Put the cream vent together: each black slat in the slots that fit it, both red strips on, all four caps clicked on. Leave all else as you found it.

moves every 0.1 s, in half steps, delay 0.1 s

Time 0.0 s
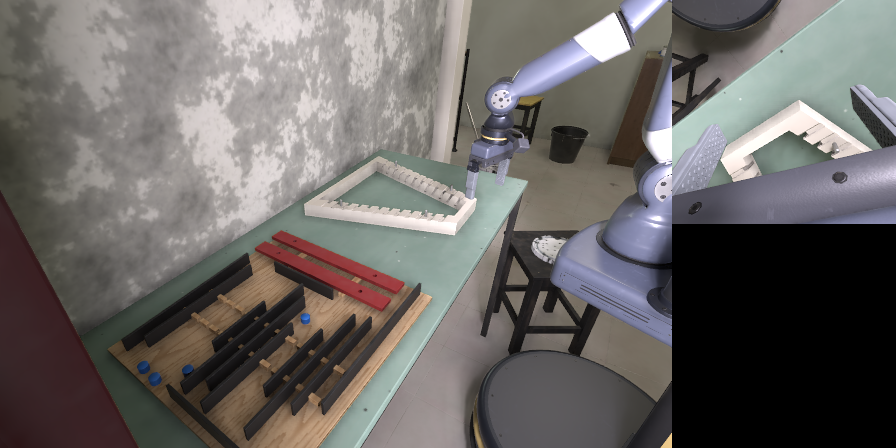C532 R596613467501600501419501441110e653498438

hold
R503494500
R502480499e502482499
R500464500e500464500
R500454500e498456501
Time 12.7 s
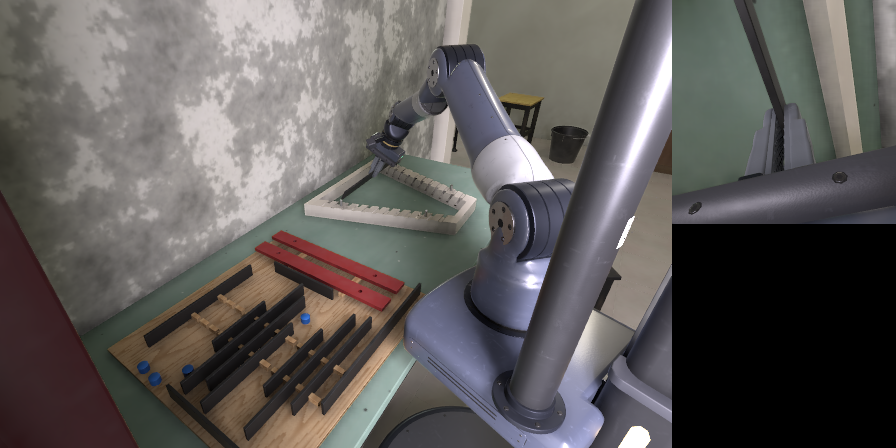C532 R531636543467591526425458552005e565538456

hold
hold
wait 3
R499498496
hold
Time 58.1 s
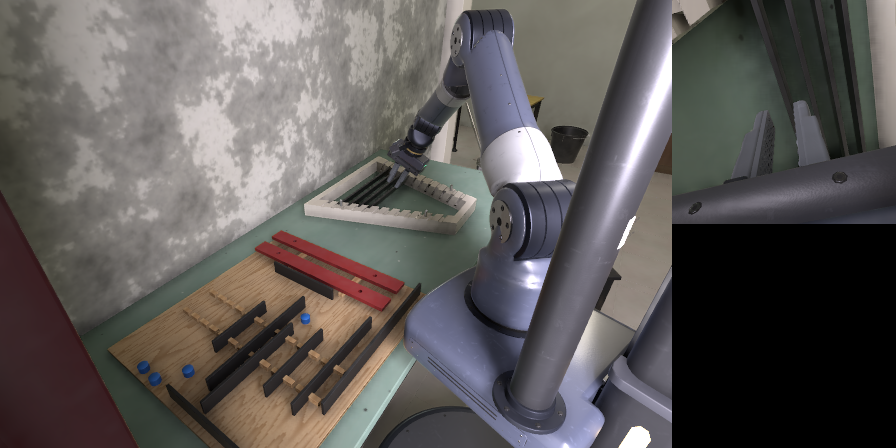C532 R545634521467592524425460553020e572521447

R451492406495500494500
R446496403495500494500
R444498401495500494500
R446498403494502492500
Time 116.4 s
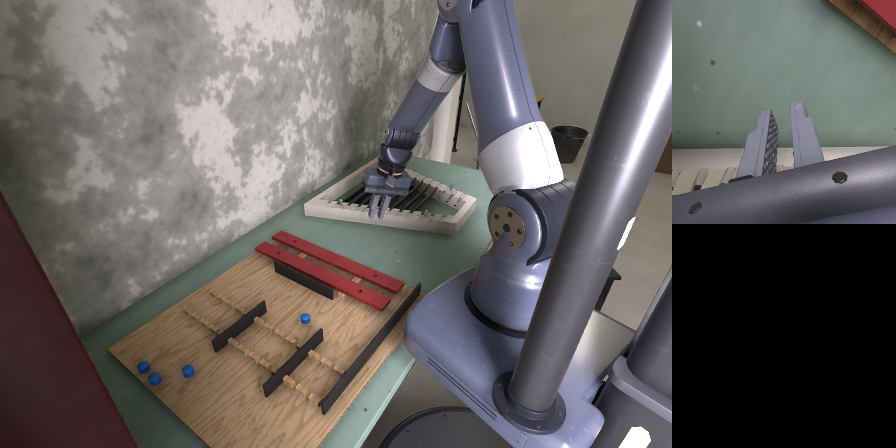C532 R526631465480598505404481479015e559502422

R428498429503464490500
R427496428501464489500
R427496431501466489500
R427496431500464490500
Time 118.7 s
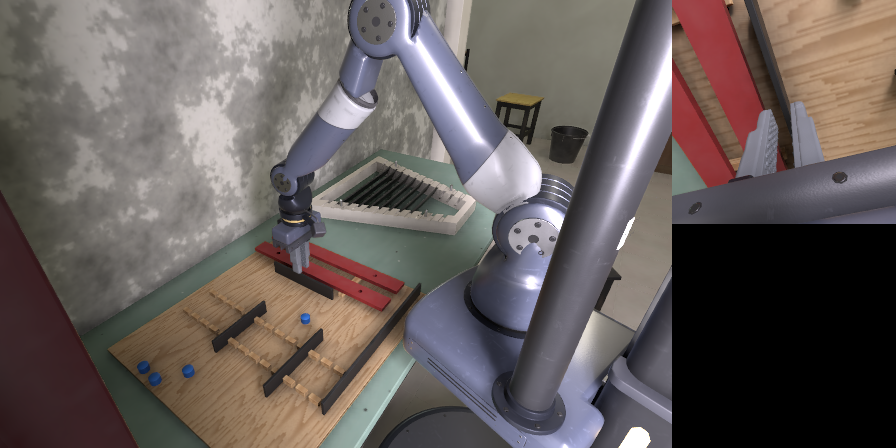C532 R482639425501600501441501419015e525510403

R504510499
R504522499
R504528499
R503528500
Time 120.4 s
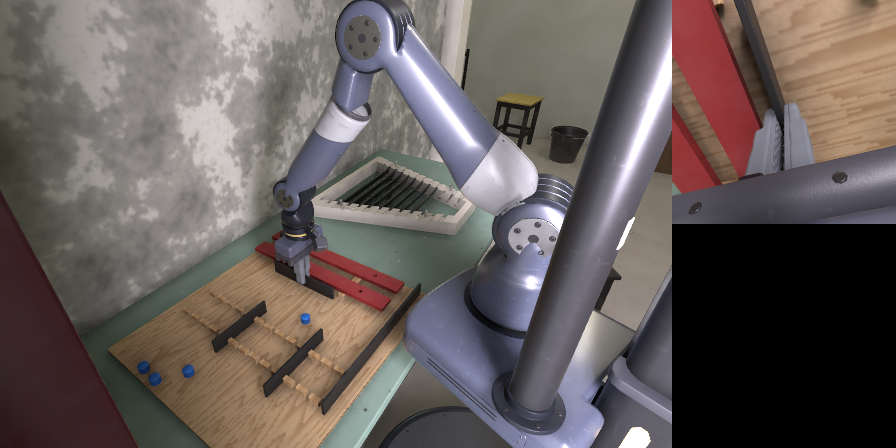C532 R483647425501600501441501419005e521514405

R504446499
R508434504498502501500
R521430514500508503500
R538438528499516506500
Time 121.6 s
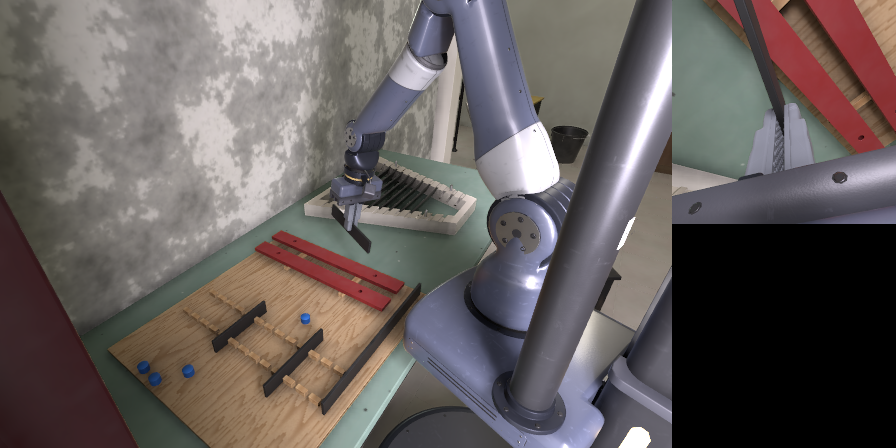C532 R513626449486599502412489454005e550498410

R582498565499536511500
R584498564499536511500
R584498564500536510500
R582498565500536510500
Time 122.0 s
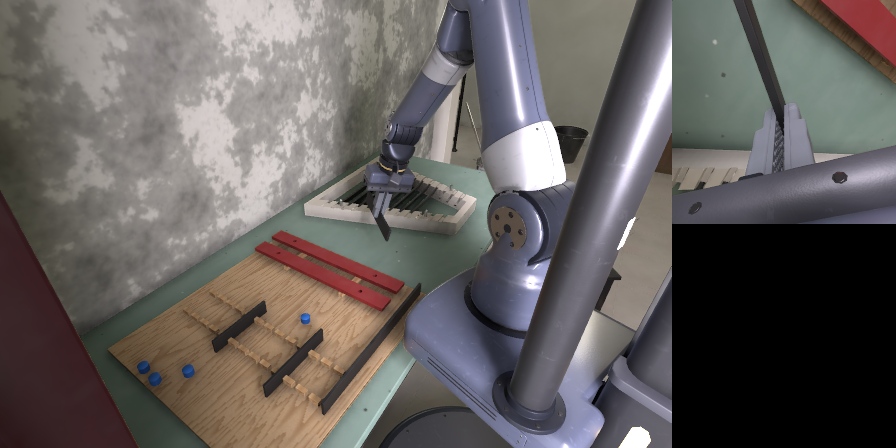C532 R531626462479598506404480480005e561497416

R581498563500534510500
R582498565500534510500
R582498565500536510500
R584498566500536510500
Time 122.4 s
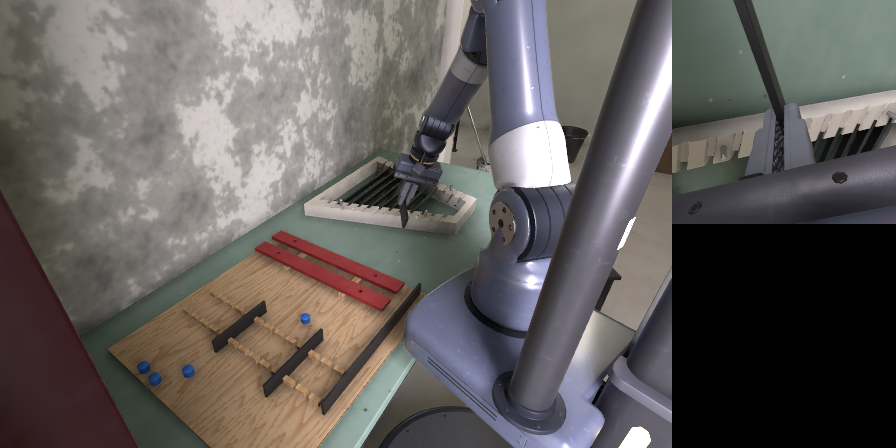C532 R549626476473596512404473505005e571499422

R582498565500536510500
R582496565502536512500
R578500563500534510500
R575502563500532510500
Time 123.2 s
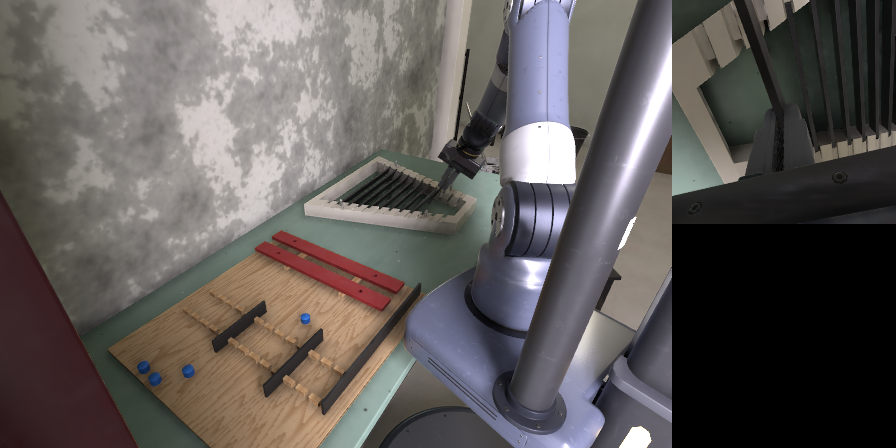C532 R580629504468591525423460549005e590508434

R497542522
R492530512
R492516503
R496506498
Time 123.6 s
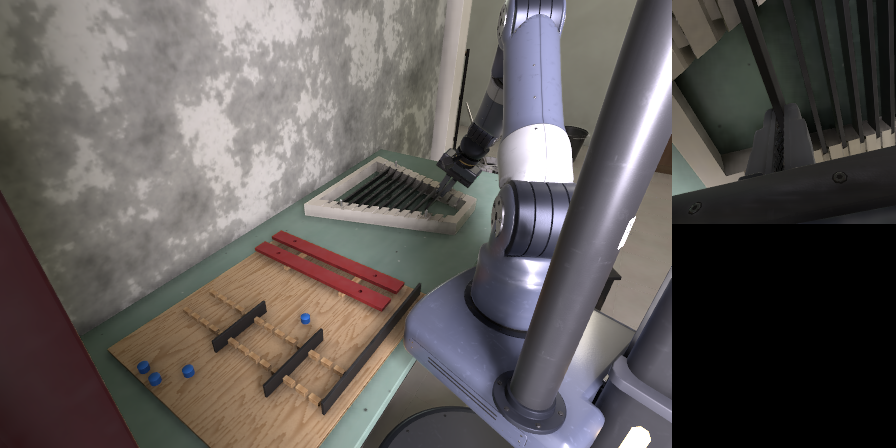C532 R579638508468591527426458552005e591516442

hold
hold
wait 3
R498498497
hold
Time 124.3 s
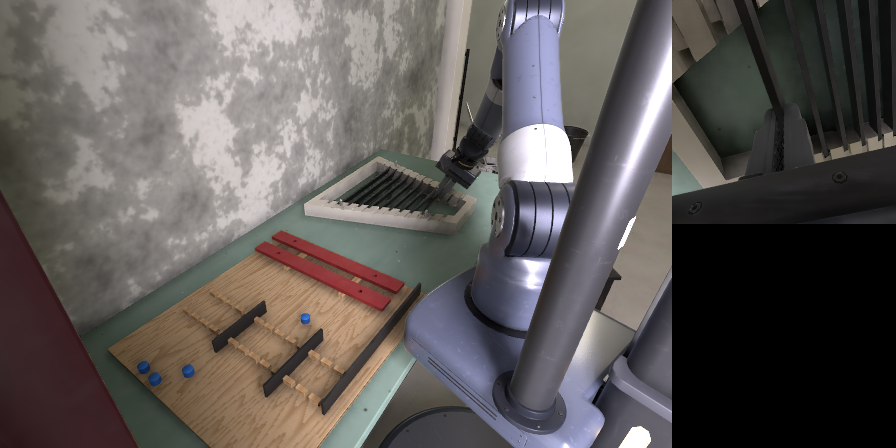C532 R579638508468591527426458552005e591516442

hold
hold
R497504500
R496510501
R494514502
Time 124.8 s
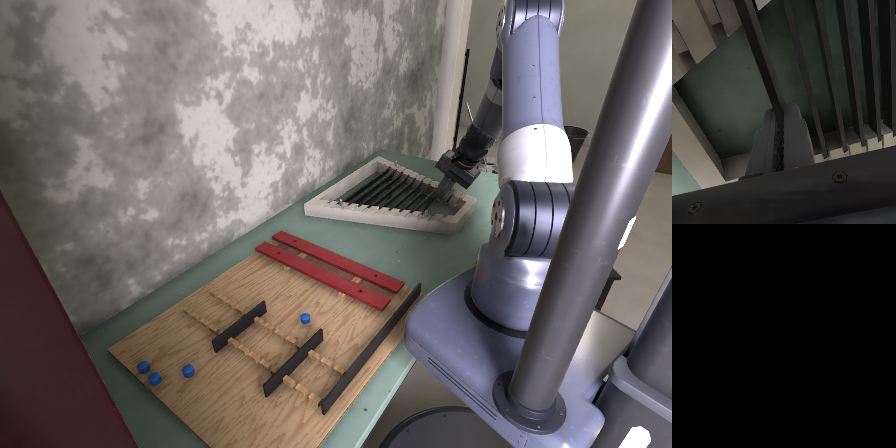C532 R579638508468591527426458552005e590516442

R494512502
R494508499
R496506498
R497508500
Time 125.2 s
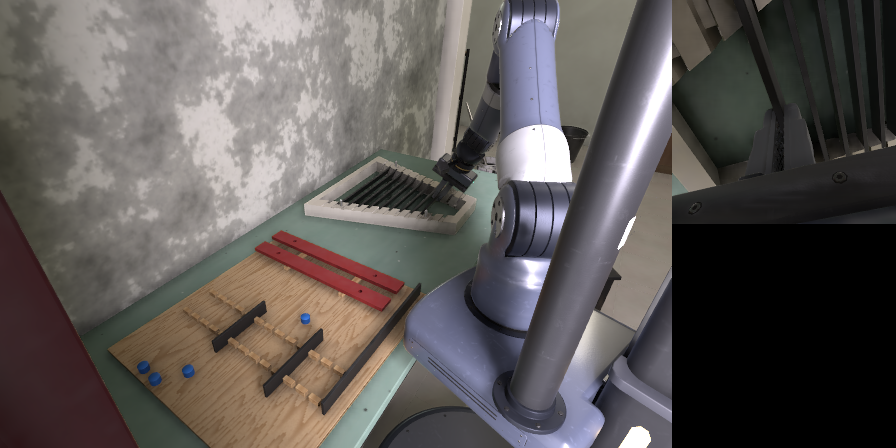C532 R577641508468591527426458552005e590518444

R496510501
R495512504498500501500
R494516505497498502500
R494518505497498502500
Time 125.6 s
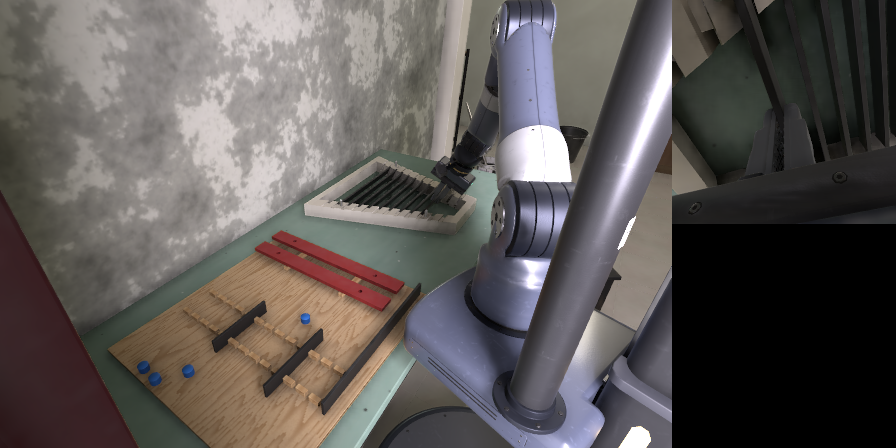C532 R576643509468591527426458553005e589520445

R492520503497498502500
R492514503
R494512502498498501500
hold
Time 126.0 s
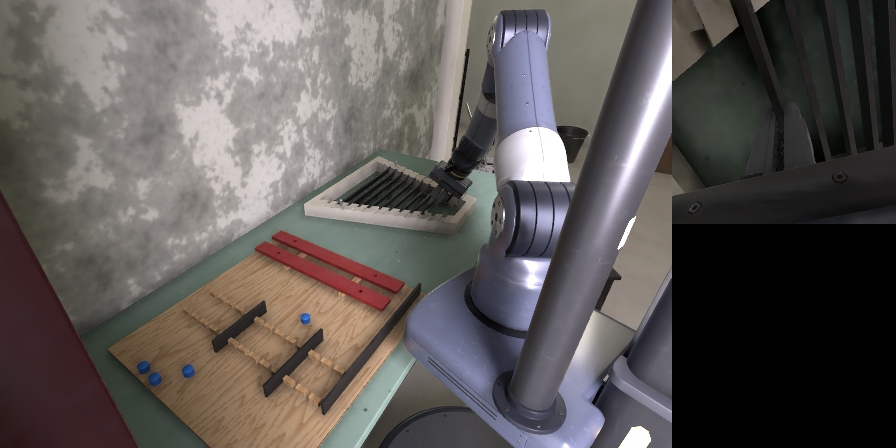C532 R575647510466591524426459553005e589523448

hold
hold
R502498499500500500510
R500498500500500500507
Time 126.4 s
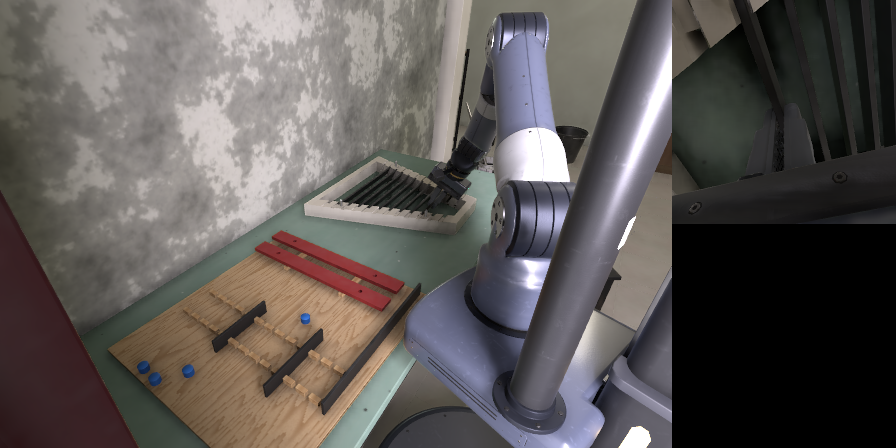C532 R575648510466591523425458552005e589524449

hold
hold
R500500497
hold
hold
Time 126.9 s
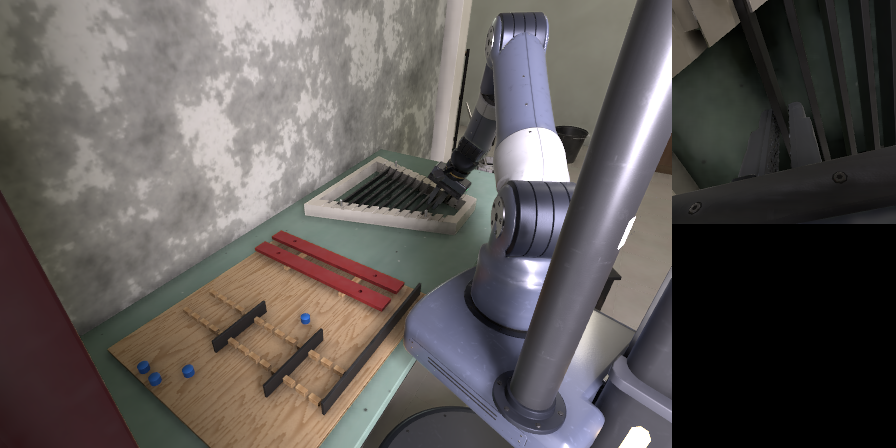C532 R575648510466591523425459552012e589524449

hold
R506482495
R511466488
R515448480
R512440473499500498508
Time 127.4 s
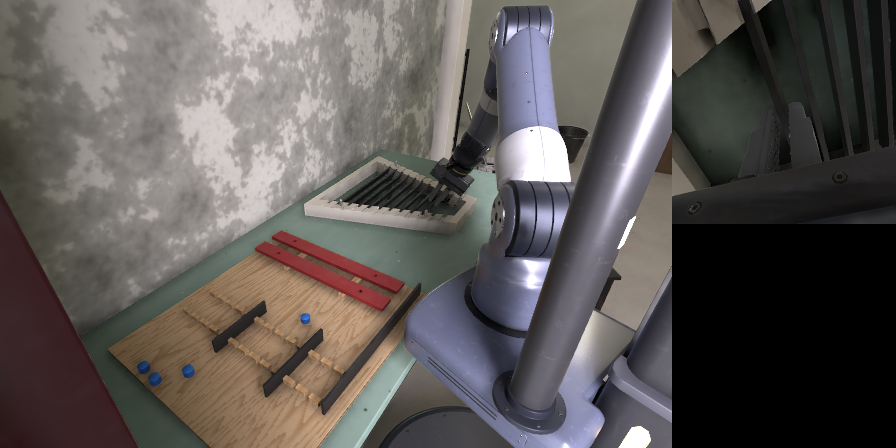C532 R577642508466591523426458552012e590519445

R489444458
R461456442496500495500
R435474431495500494500
R421488430495502494500
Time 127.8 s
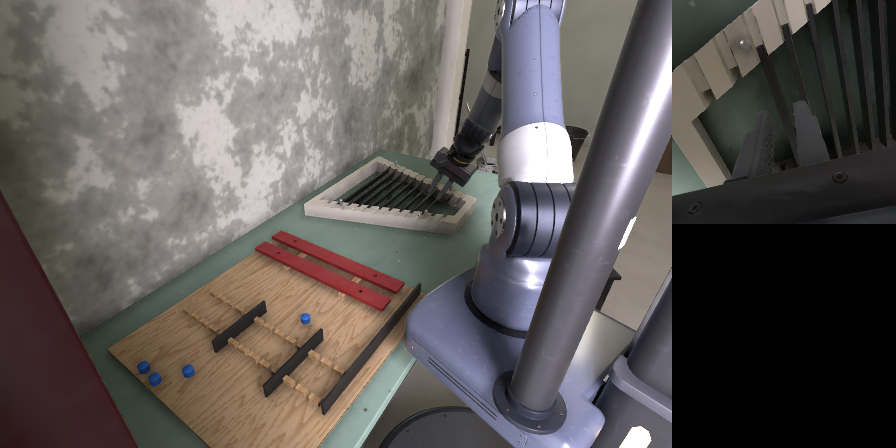C532 R572633499468592522425461553020e587511437

R415496429495500494500
R416498426495500494500
R417498425495500494500
R418498422495500494500
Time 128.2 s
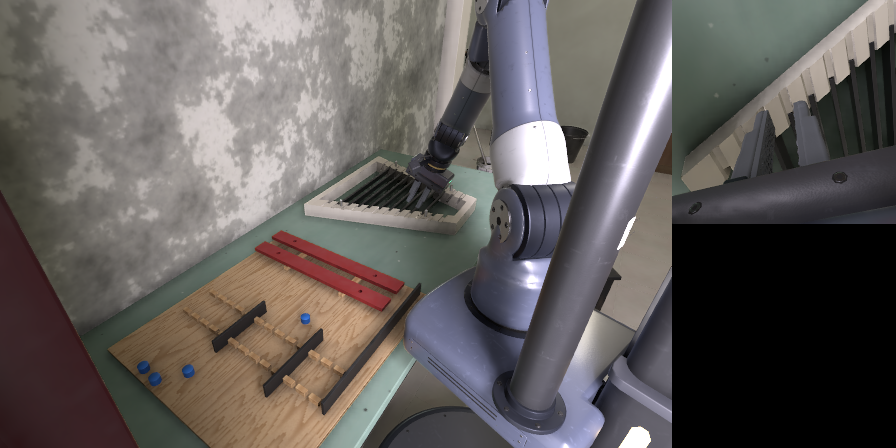C532 R554632483473594519423467555020e576504430

R420498423493500495500
R421498420493500495500
R424496420495502494500
R427496418495502494500
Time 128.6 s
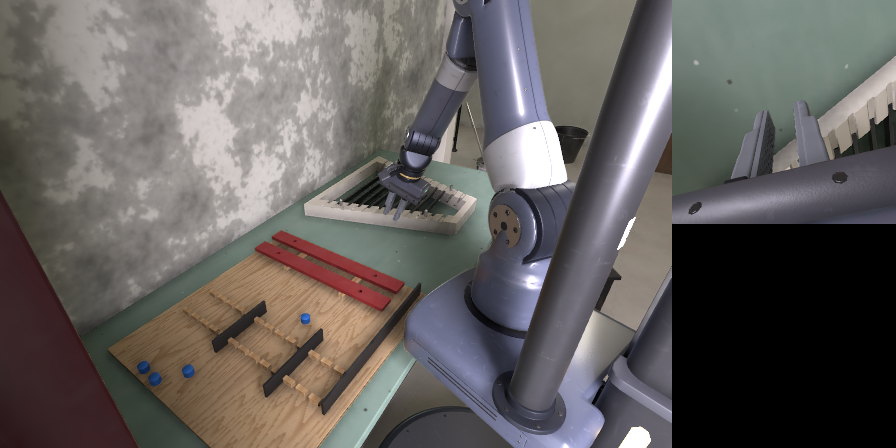C532 R536631467478596516422473556020e565500422

R429498414493500495500
R431498414495500494500
R433496413495500494500
R435496409493502495500
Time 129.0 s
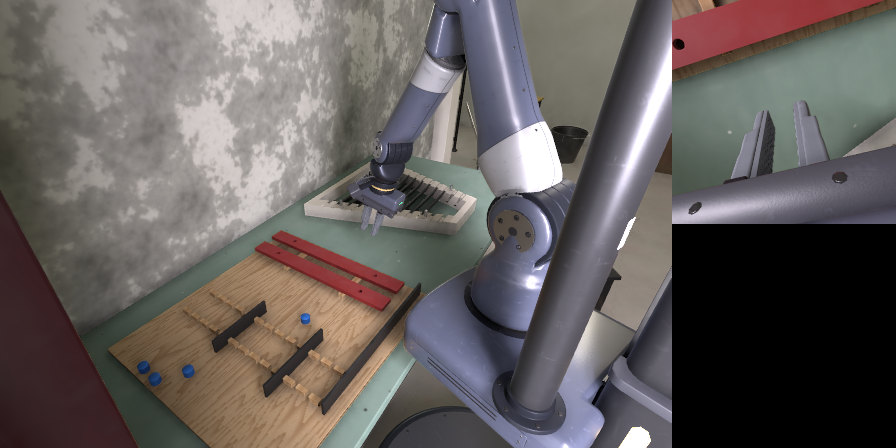C532 R521631448483598513420478557020e555497412

R436496407493502495500
R438498406495502494500
R443498402495502494500
R446496403493500495500
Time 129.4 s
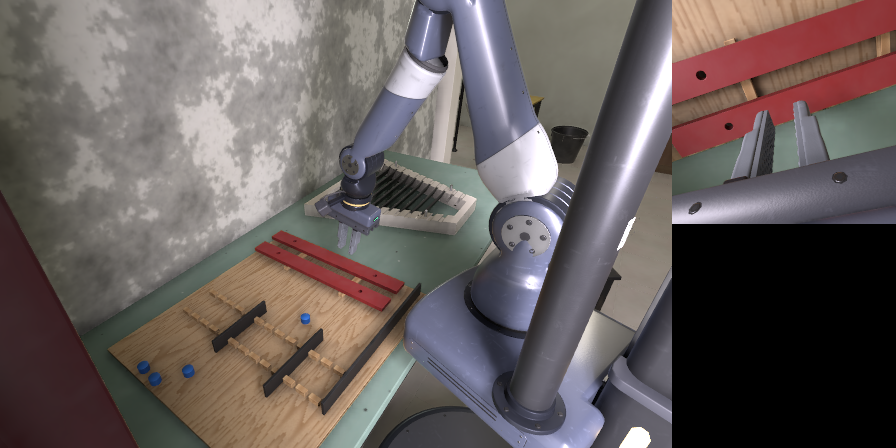C532 R507630428488599510420484558020e546496401

R449496400492500493500
R452498398492502493500
R455498395493502495500
R458496396493500495500
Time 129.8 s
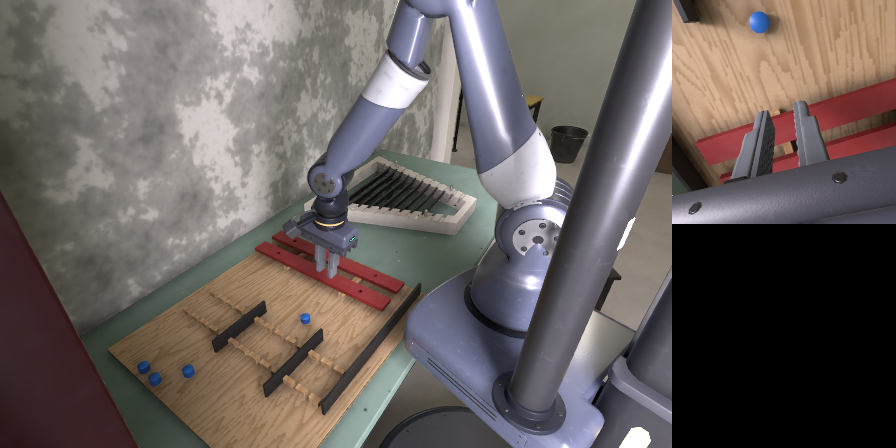C532 R496630407493600507420490559020e539496391

R463496396493500495500
R466498394493502495500
R471500393493502495500
R473506399493502495500
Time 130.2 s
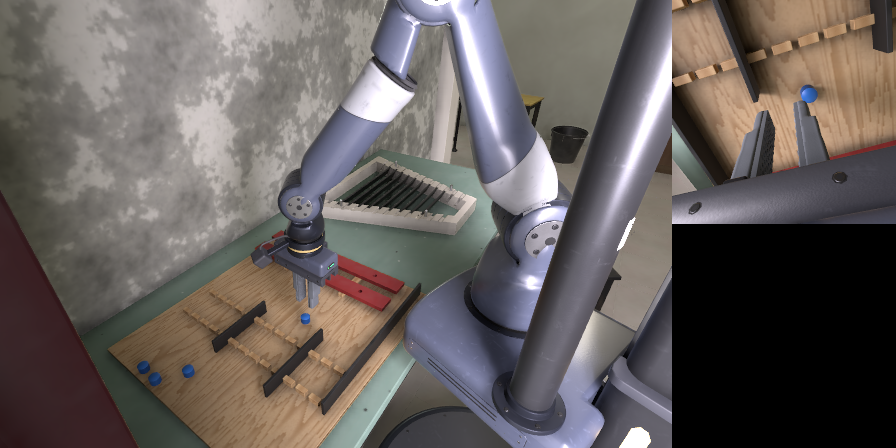C532 R488629384497600504419495559020e534497380

R478524415493500495500
R484540436
R491542466
R497532490
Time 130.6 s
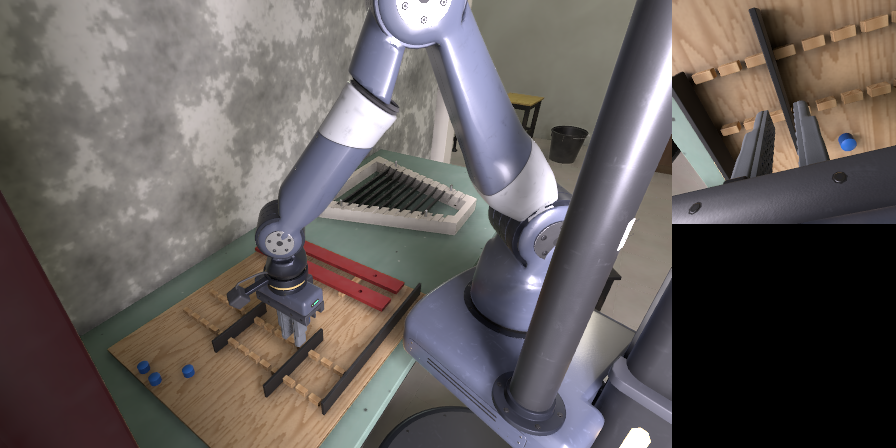C532 R484635368500600501419499559020e527502371

R500518500
R503506500499502498500
hold
R501498502500500500500
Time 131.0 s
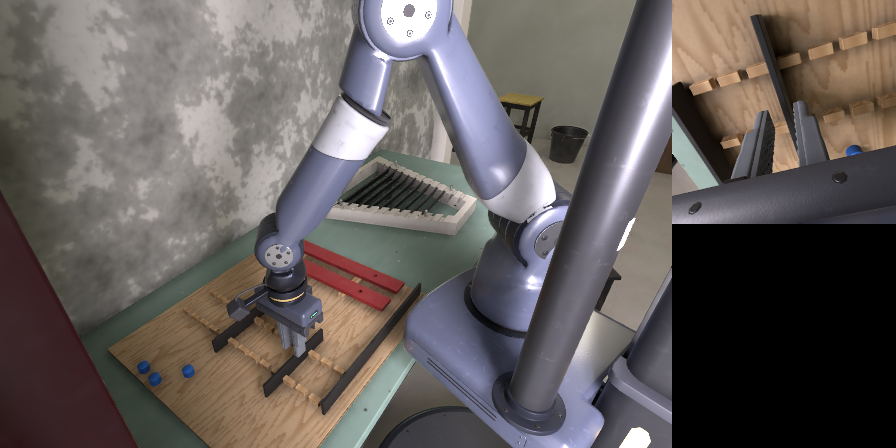C532 R484639367501600501420500560020e523505370

hold
R501500502
R501510502
R501522502
R501528502500500503500
R501530502
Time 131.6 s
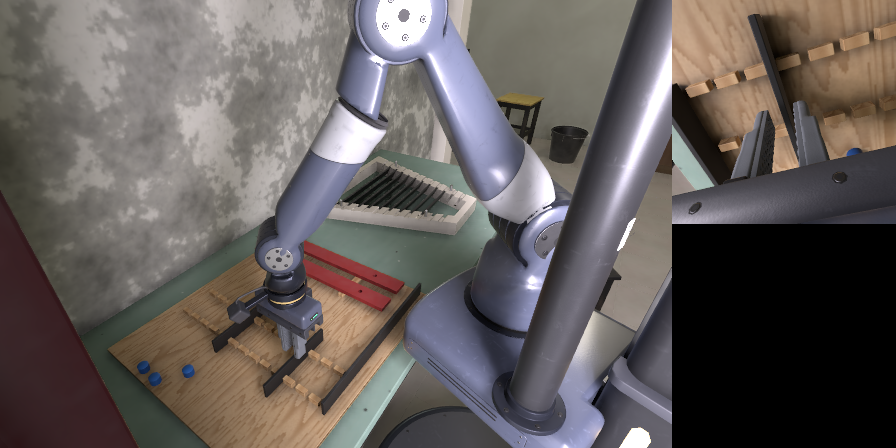C532 R484642367500600501420500560020e521507370

R503526500
R501520502
R501510502
R503504500
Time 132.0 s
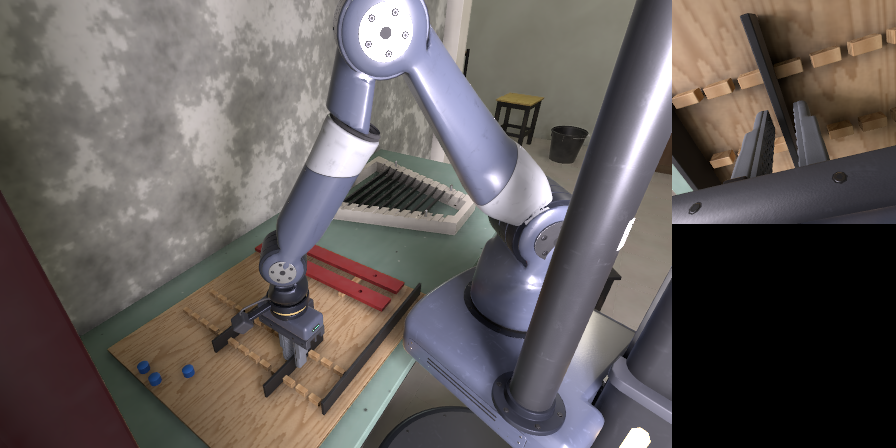C532 R484647367500600501420499559020e518510370

hold
R503498500500500500480
R500498500
hold
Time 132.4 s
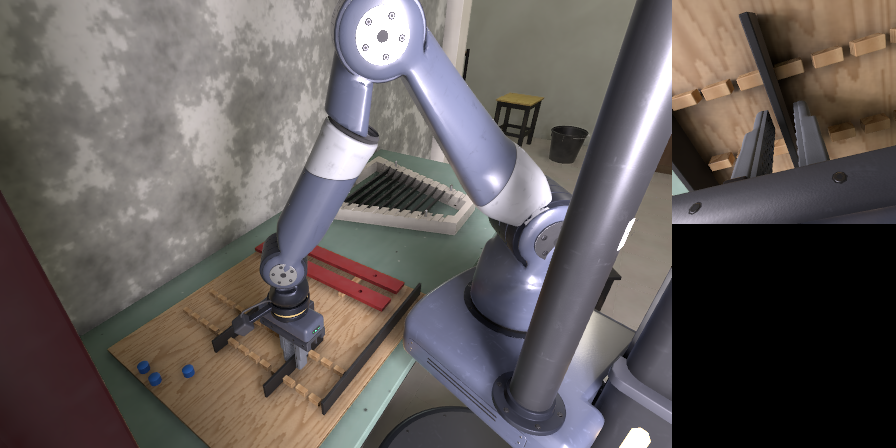C532 R484648367500600501420499559016e517510370

hold
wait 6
R502500503
hold
hold
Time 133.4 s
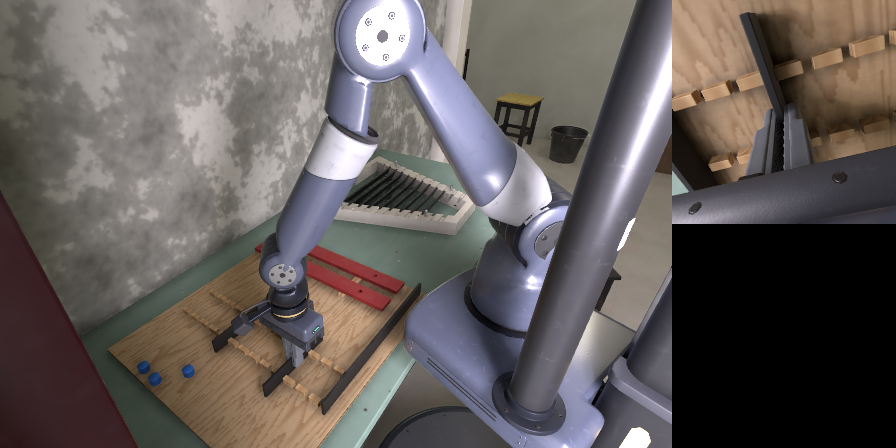C532 R484648367500600501420499559005e517510370

hold
R504482502
R504462502
R502442503
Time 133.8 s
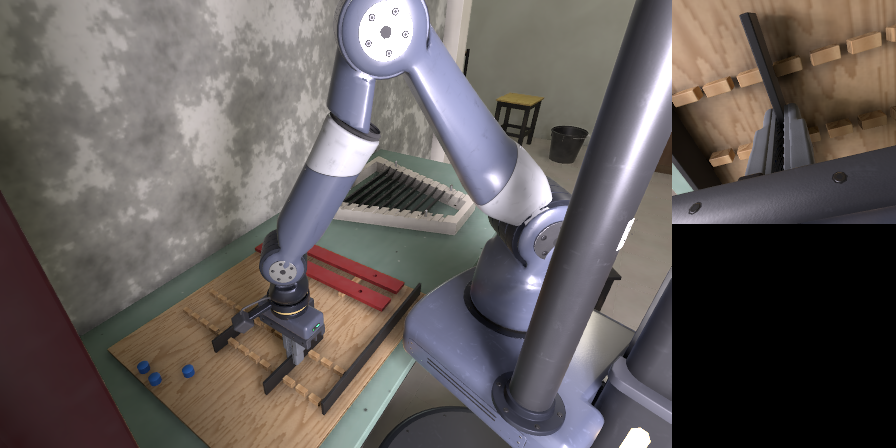C532 R484645368500600501420499560005e518509370

R502432506
R509430524
R515434544501498502500
R522454572502500503500
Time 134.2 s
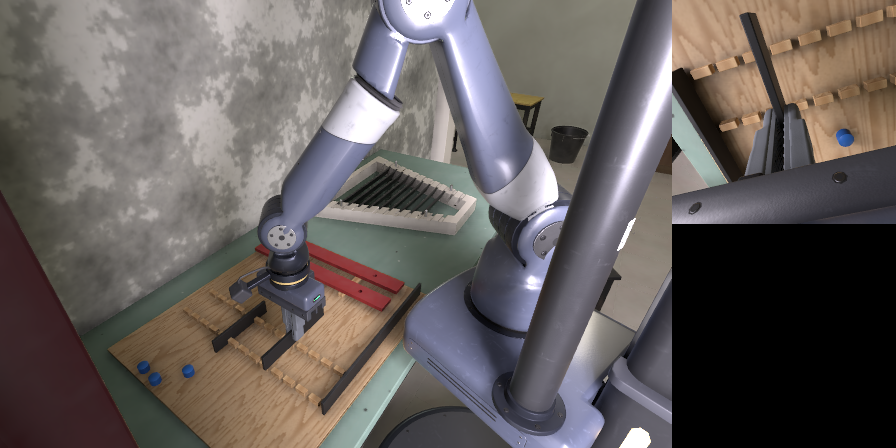C532 R485631371499600501420499559005e529501372

R526474594505500503500
R531490606507500505500
R533496609508500507500
R538500608507500505500
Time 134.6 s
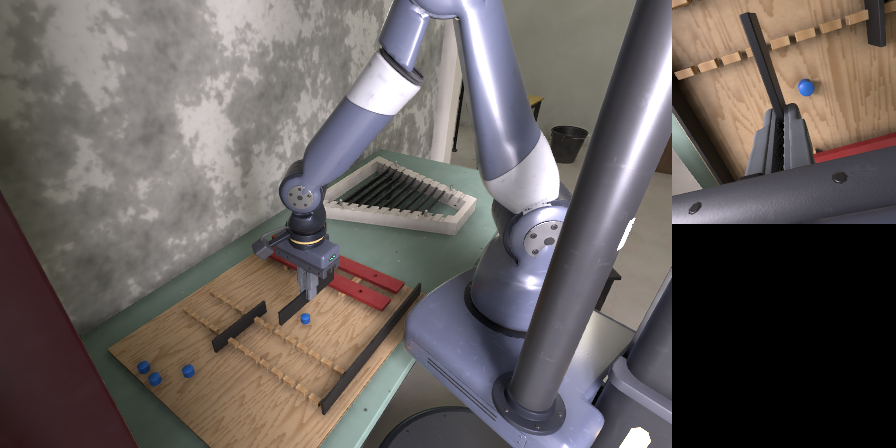C532 R491626391496600504420494559005e538496380

R542500607505500506500
R546500606505500506500
R551500605507498505500
R554498603508498507500
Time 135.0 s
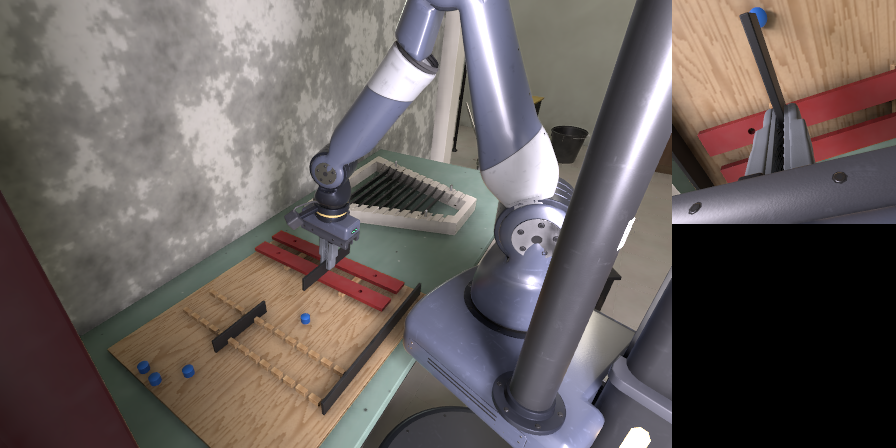C532 R500626414492599507420489559005e543495390

R556498599508500507500
R559500596507500505500
R564500597507500505500
R568498594508500507500
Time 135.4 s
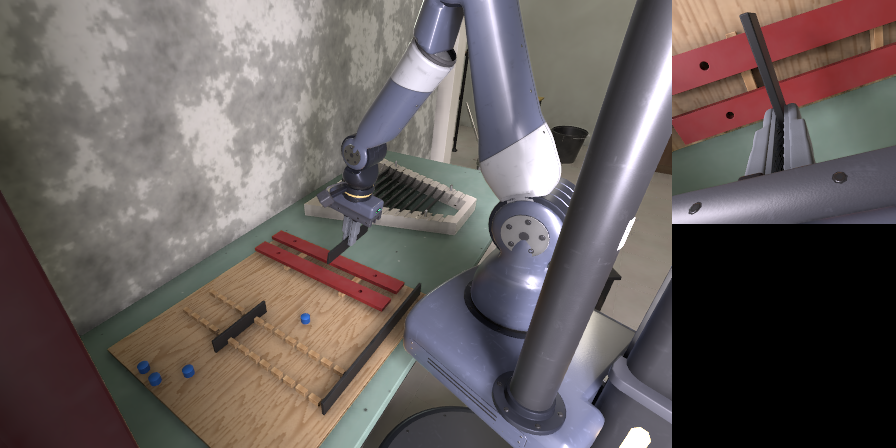C532 R512626435487599510420483558005e550494400

R571498592508500507500
R574500589507500505500
R576500585507500505500
R579498583508500507500
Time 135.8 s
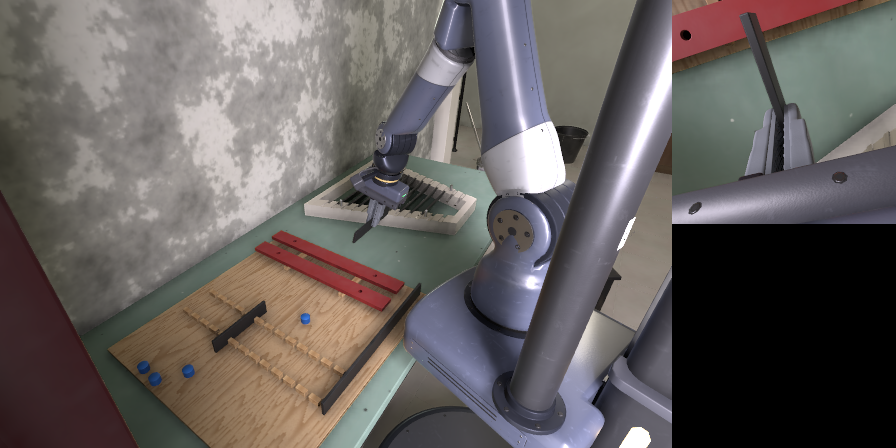C532 R527626454482597514421477557005e558495408

R581498579508500507500
R584498576507500505500
R589500573507500505500
R589500570507500505500
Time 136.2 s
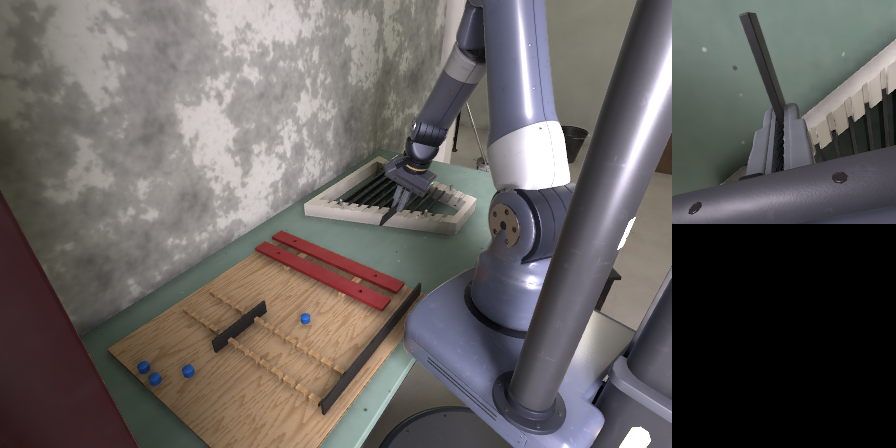C532 R544626471478596519422471556005e568496416

R589498567507500505500
R592498565507500505500
R594498563507500505500
R594498560507500505500
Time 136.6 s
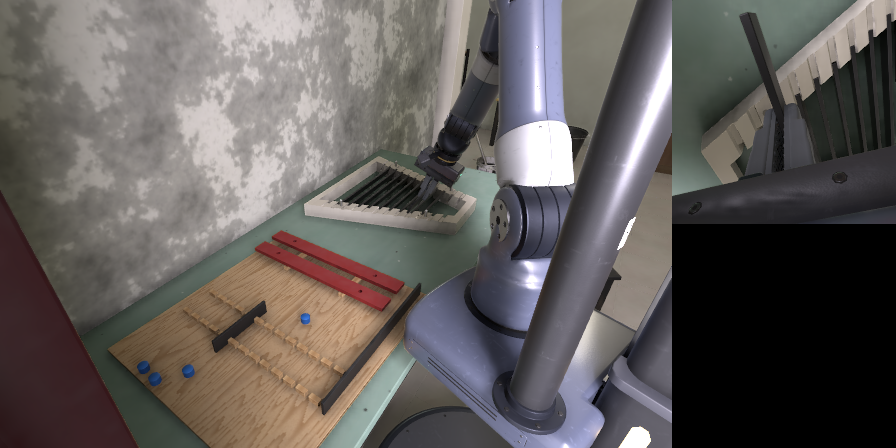C532 R564626485473594523424465554005e579499423

R595500558507500505500
R585508552505500506500
R571518551504500505500
R545536546504500502500
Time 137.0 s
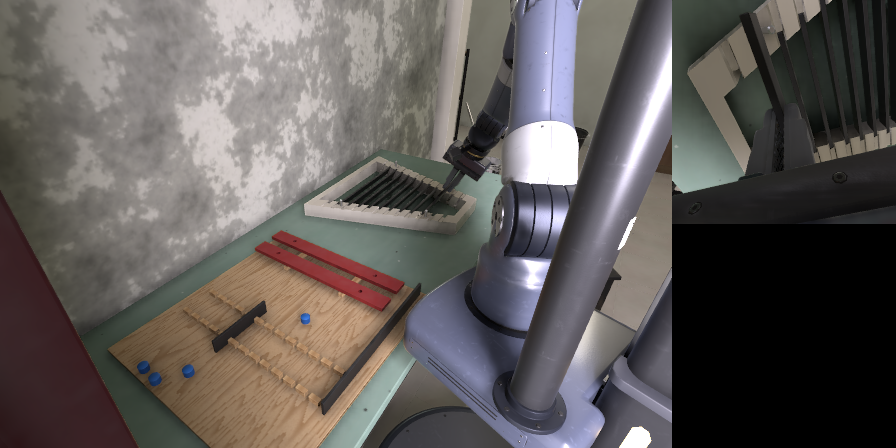C532 R583627497469591526425460553005e590505430

R517548535
R496546521
R490534510
R492518503
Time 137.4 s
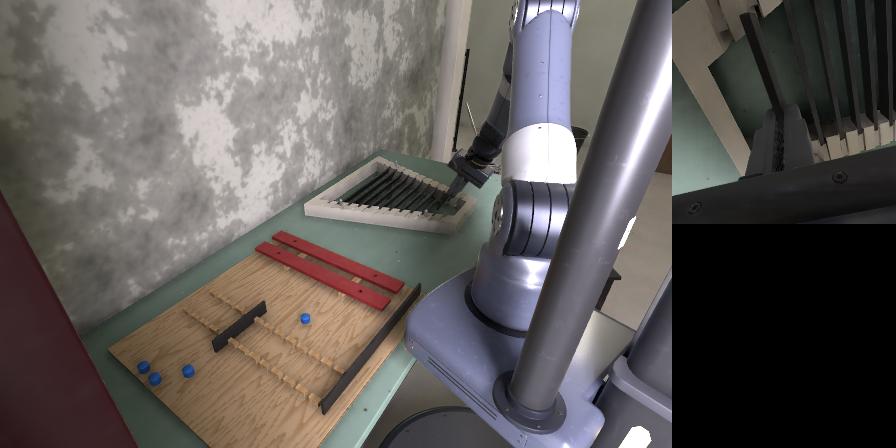C532 R586637504469591527425459552005e594514440

R497504500
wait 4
R500498497
R499498496
R499498498501500502500
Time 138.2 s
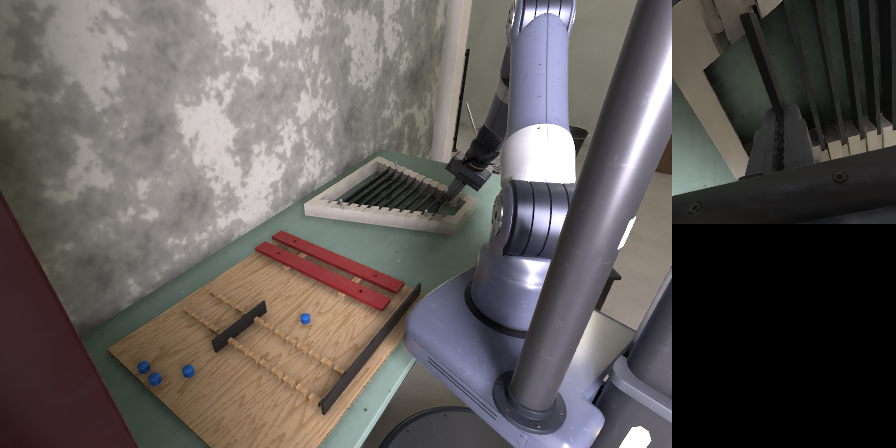C532 R585638504469591527425459552005e594515440

hold
hold
R498504497
R496510498
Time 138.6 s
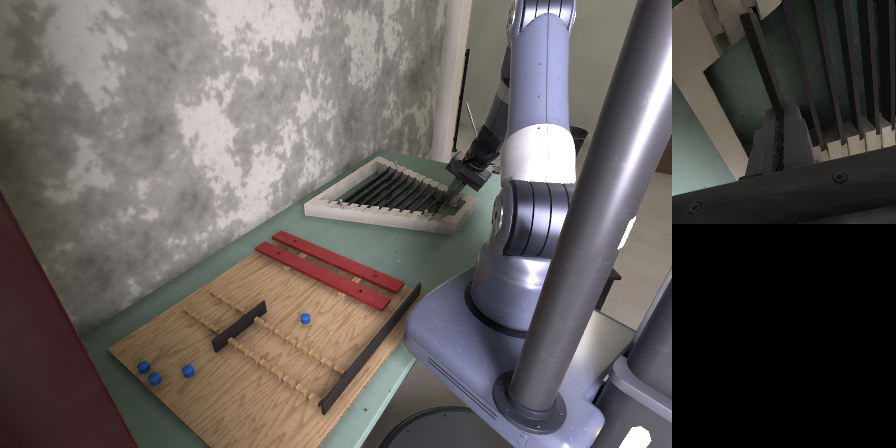C532 R585638504468591528426458552005e594515440

R494512499
R494510502
R494508499
R495508497
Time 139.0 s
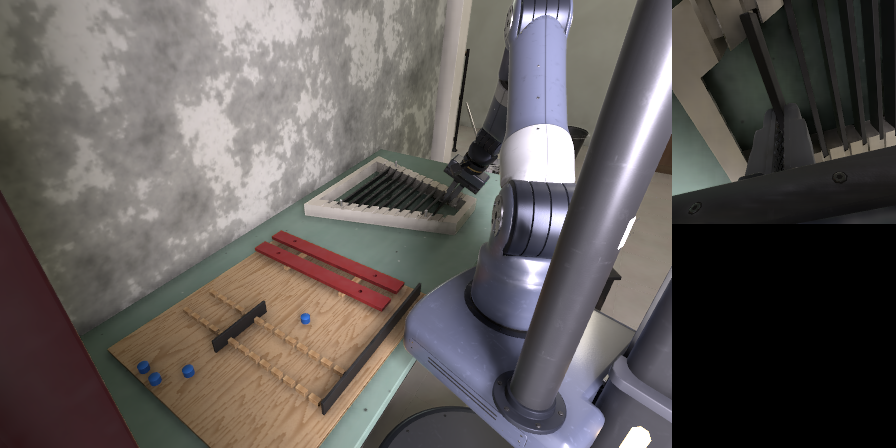C532 R584640504468591528426458552005e594516442

R494508499
R494510502
R495514504497498500500
R495516504496498501500
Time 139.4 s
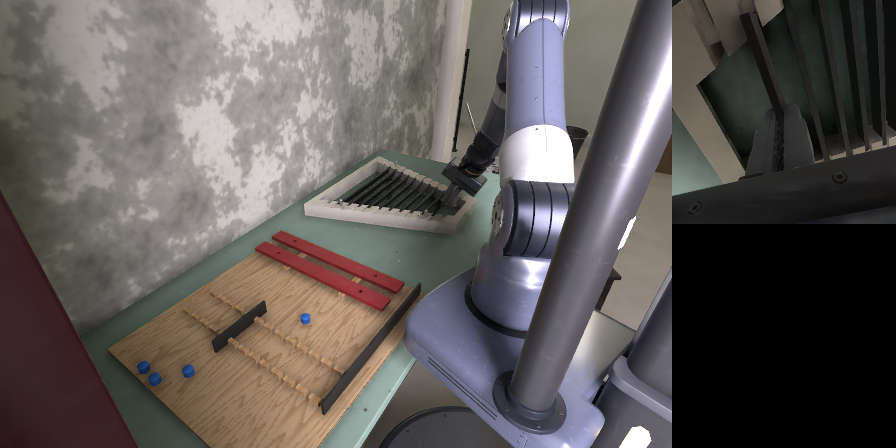C532 R583642505468591527426458552005e593517443

R494518505495498504500
R491518505495498504500
R492518503497498502500
R495510504
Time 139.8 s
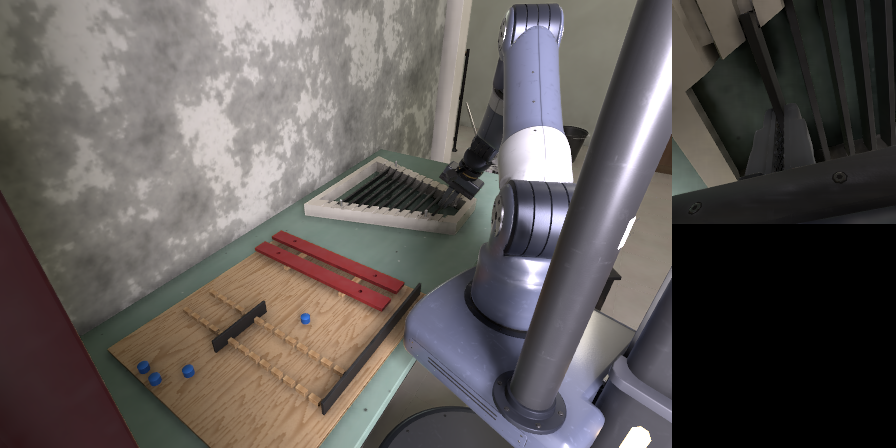C532 R582646506466591524426459553005e594521446

R497504500
hold
hold
hold
